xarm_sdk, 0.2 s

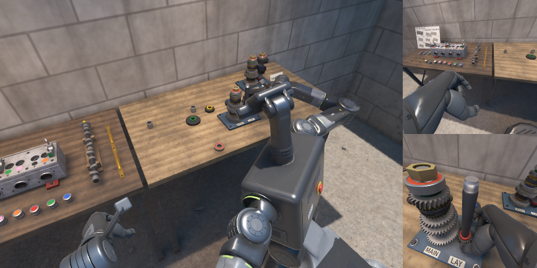R 406 -466 58, 26 43 -87, 85 -53 0, 36, tips 15 11 124, 15 82 125, 6 44 74, -10 41 64, -22 40 58. L 347 414 256, 0 -50 -87, -100 0 0, 26, tips 15 -18 125, 15 -75 125, 7 -43 74, -10 -40 66, -22 -39 59. Base. Camera -14 538 842, 44 -60 -67, -83 -55 -5
right.set_servo_cartesian([406.2, -466.4, 57.7, -179.8, -30.1, 58.2])
right.set_gripper_position(323)
right.move_thumb(14.7, 11.3, 124.2)
right.move_index(14.6, 81.9, 125.5)
right.move_middle(6.2, 43.6, 73.8)
right.move_ring(-10.2, 40.8, 64.1)
right.move_little(-21.8, 39.6, 58.0)
left.set_servo_cartesian([347.2, 414.0, 255.5, -179.8, -30.0, -90.2])
left.set_gripper_position(230)
left.move_thumb(15.2, -18.2, 124.6)
left.move_index(15.4, -75.0, 125.4)
left.move_middle(6.6, -43.2, 74.3)
left.move_ring(-9.8, -40.2, 65.9)
left.move_little(-21.6, -39.4, 59.3)
base.move(0.0, 0.0, 0.0)

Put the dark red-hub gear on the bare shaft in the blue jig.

right.set_servo_cartesian([414.1, -471.6, 113.6, -179.8, -30.1, 56.4])
right.move_thumb(14.8, 11.1, 124.2)
right.move_index(14.6, 81.8, 125.5)
right.move_middle(6.2, 43.6, 73.3)
right.move_ring(-10.3, 40.6, 65.0)
right.move_little(-21.4, 39.5, 58.9)
left.set_servo_cartesian([347.1, 413.8, 255.7, -179.8, -30.0, -90.2])
left.set_gripper_position(228)
left.move_thumb(15.4, -18.1, 124.6)
left.move_index(15.3, -74.5, 125.4)
left.move_middle(6.6, -43.2, 74.4)
left.move_ring(-9.8, -40.2, 65.4)
left.move_little(-21.3, -39.3, 58.8)
base.move(-0.1, -0.2, 0.0)
